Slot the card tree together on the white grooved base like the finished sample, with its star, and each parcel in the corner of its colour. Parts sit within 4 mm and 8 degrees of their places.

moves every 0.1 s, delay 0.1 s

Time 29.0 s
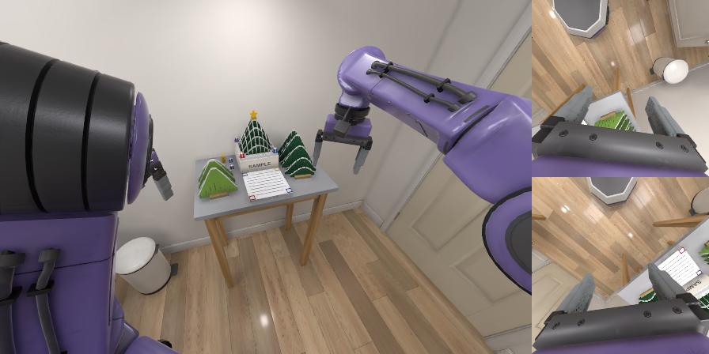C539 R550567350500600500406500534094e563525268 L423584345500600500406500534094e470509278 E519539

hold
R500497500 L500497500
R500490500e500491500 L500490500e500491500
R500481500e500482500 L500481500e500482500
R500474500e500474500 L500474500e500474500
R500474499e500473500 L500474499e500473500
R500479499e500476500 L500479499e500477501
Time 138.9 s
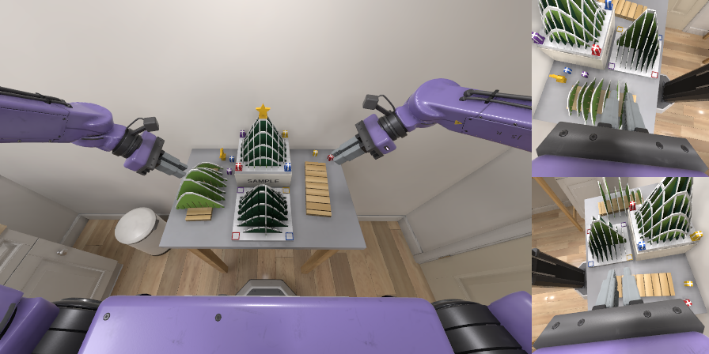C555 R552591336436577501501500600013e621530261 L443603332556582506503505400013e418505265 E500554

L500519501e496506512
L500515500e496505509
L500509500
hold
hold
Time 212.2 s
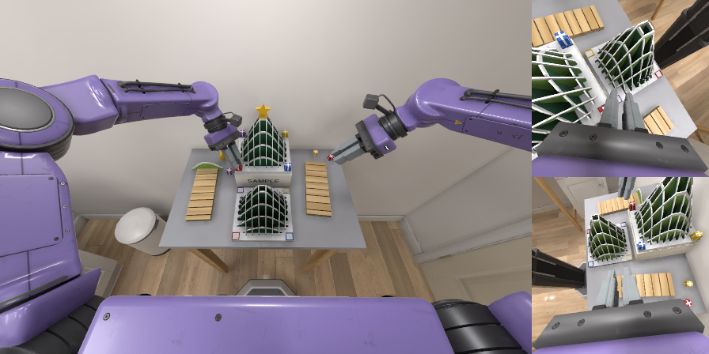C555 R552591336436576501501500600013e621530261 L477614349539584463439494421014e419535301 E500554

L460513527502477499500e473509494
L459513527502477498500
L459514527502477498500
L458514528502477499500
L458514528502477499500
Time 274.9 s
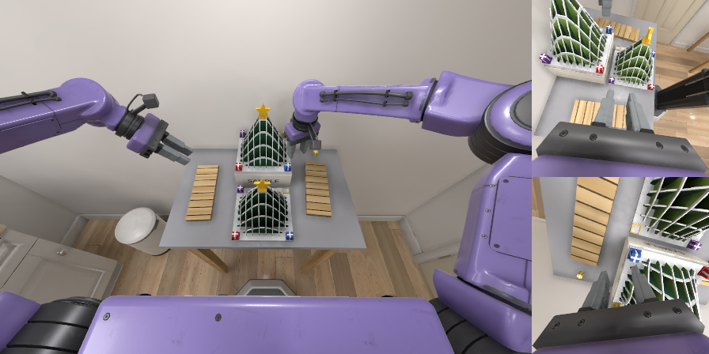C555 R533614365499599510406503466040e587536299 L449591337565576499499500400024e381533262 E500554

R539529544502523501500
R539529545502524501500
R538529545502524502500
R538529545503524501500
R536528542503522501500
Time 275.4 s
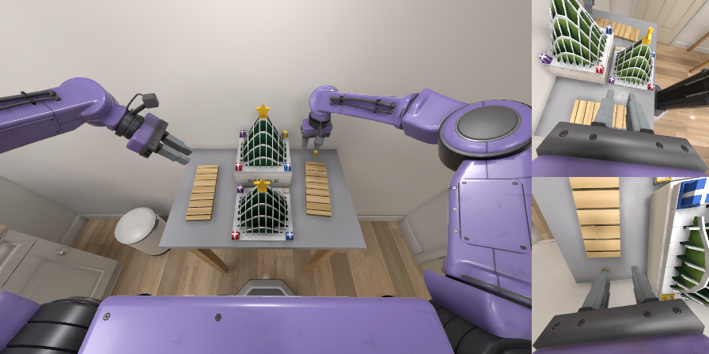C555 R551627384502599512400501502040e584548306 L449591337565576500499500400024e381533262 E500554

R528526533503517501500
R519521523502512501500
R509513512
hold
hold
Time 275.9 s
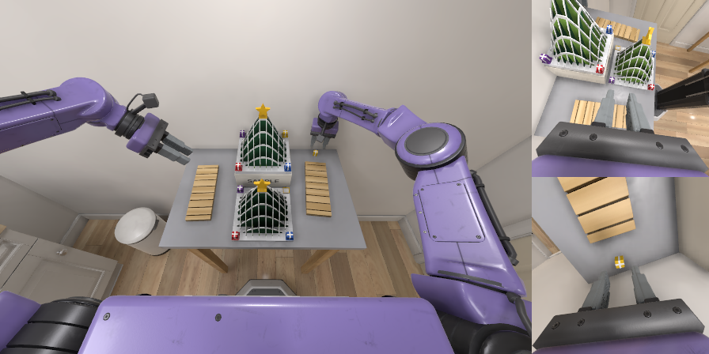C555 R561637395503599514403500523040e578559309 L449591337565576499499500400024e381533261 E500554

R499500500
hold
hold
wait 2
R500510500500501500500
R501520500
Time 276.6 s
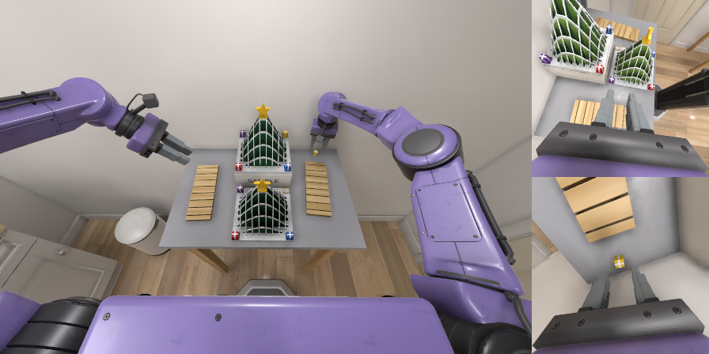C555 R561637396504599515403500523040e578559309 L449591337565576499499500400024e381533262 E500554

R501528500
R500527501
R500523500
R500518500
R500510500
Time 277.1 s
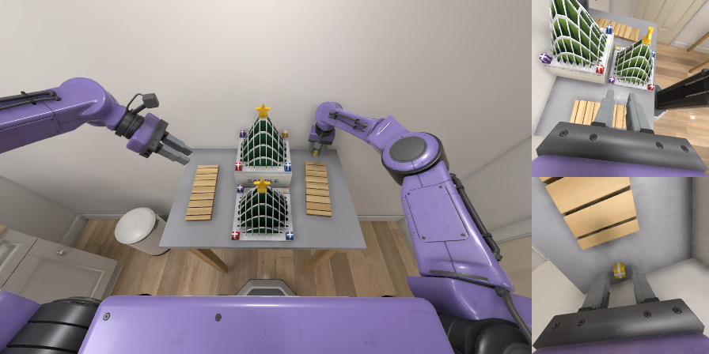C555 R561647396504599514403500524040e576566310 L449591337565576499499500400024e381533262 E500554

hold
hold
hold
R500499499500500500475
hold
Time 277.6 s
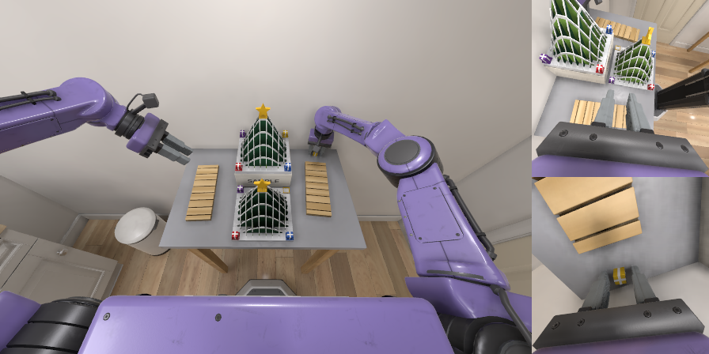C555 R561649396504599514403500524037e576567310 L449591337565576499499500400024e381533262 E500554

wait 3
R500500500500500500496
hold
hold
R500489500e506496498
R499476499e509485496
R496459494501499500500e515468494
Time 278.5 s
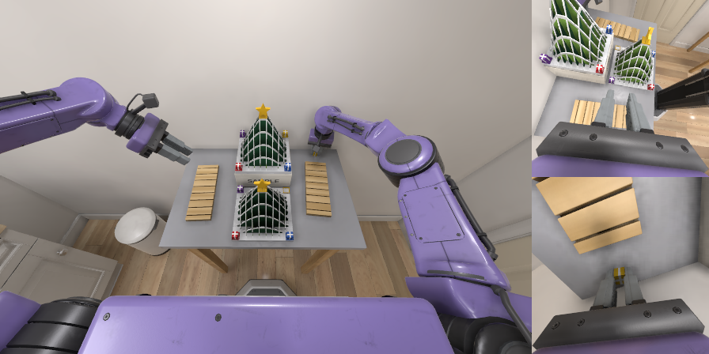C555 R561648395504599514403500524018e577565310 L449591337565576499499500400024e381533262 E500554

R491451486501498500500e517456490
R482450474501497500500e520450485
R475455464501496500500e519450482
R470462457501495500500e517453479
R468466455502494500500e513456478
